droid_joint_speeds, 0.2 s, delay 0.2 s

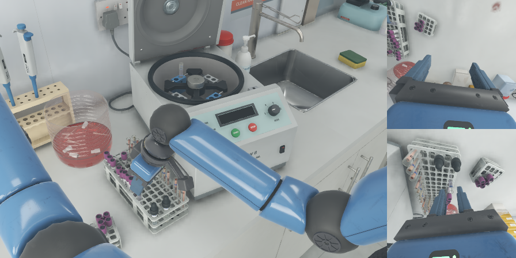R joints -18 25 82 0 -86 0, 630 -34 115, 34 11 -93, -31 95 0, 28. L joints 0 49 66 0 -115 0, 683 216 252, 0 0 -100, 0 100 0, 94. Torso joints 818. Camera 143 256 743, 57 -52 -64, -65 -76 4

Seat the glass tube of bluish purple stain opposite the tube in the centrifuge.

[0.00, 0.03, -0.15, 0.00, 0.13, 0.00, 0.70, 0.00, 0.00, 0.00, 0.00, 0.00, 0.00, 0.00, 0.000]
